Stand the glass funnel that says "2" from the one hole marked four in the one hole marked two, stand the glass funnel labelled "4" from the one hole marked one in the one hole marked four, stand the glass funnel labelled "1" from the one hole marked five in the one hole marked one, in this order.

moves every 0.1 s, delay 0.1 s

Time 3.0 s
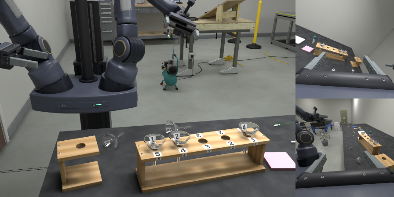C524 R416555455597523510511498401110e352490507 L530541500495512401408461500110e472488570

hold
L499502495501503496500
L497505486504507490500
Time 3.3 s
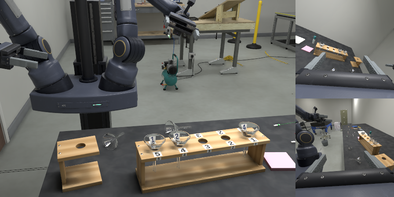C524 R416555455597523510511498401110e352490507 L530541500494512401408461500110e472488570

L495509476507511484500
R500499501 L493512469509514480500
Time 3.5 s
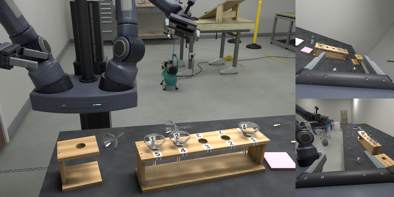C524 R417556455597523510511498401110e352490506 L529543496489517402405470505110e474488570

L492514464510517478500
L493515464509517477500
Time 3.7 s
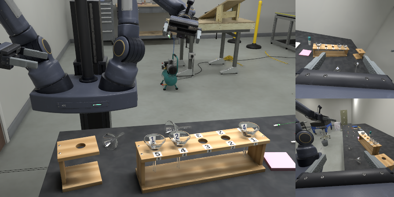C524 R416555455597523510511498401110e352490506 L528546488482526405402484514110e477487569

L493516463509517476500
L494516462510517475500
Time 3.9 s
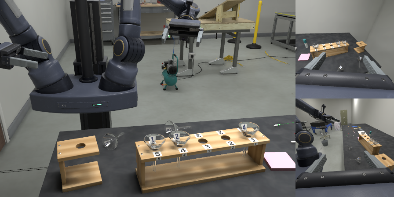C524 R417555455597523510511498401110e352490507 L526549481475536410404499527110e482487567

L494516462510517476500
L494517461510518476500
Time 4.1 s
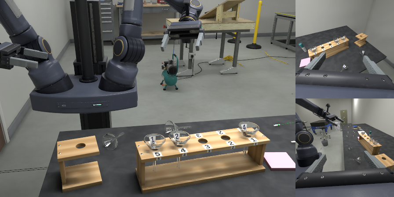C524 R417555455597523510511498401110e352490507 L525552472472547416409514539110e487486564

L495517461510517476500
L496516461510517475460
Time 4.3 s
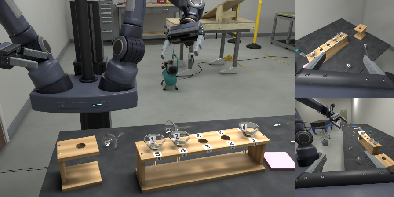C524 R417555455597523510511498401110e352490507 L524556464470558424418525552110e492486560

L496516461510517475500
L496516461510517476500
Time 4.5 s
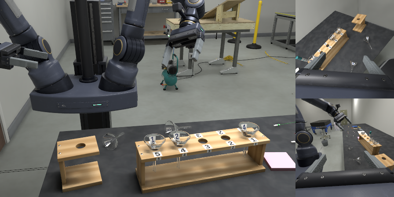C524 R417555455597523510511498401110e352490507 L523560455472569433431535564110e498486554

L497515461510517476500
L497515461510517476500
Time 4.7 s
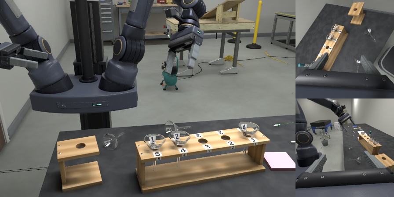C524 R417555455597523510511498401110e352490507 L522563447477578441446540574087e503486547

L497515460510517476500
L498514462509517476500
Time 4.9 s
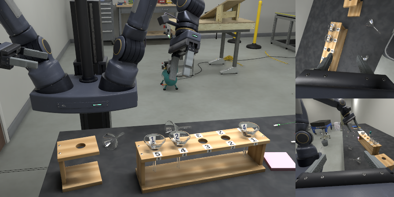C524 R417555455597523510511498401110e352490507 L522567438484585450464542583070e508487539

L499513462509517475500
L499513461510517475500
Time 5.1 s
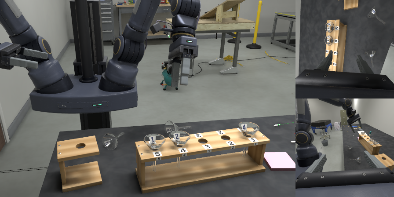C524 R417555455597523510511498401110e352490507 L522570430493590458482541590070e511489530

L499513461510518475500
L500512461510518475500
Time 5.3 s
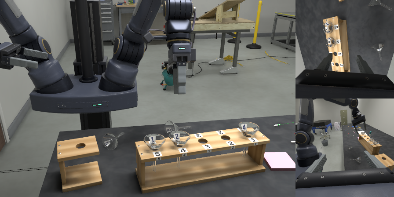C524 R417555455597523510511498401110e352490507 L521573421505593465501535594070e513492519

L501510464509517476500
L500509467509516477500
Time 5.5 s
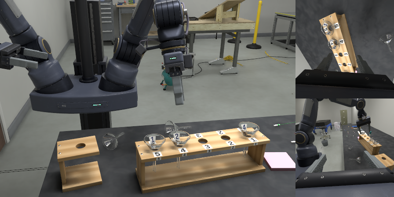C524 R417555455597523510511498401110e352490507 L521575413517594470518527595070e511495508

L501509470508515479500
L501508473507513482500
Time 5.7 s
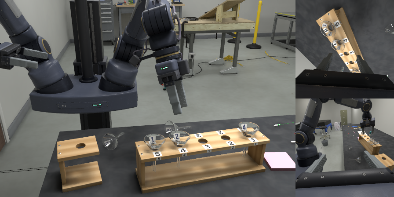C524 R417555455597523510511498401110e352490507 L521577406529592474533516593070e508499499

L501505479506510485500
L500504484505508488500
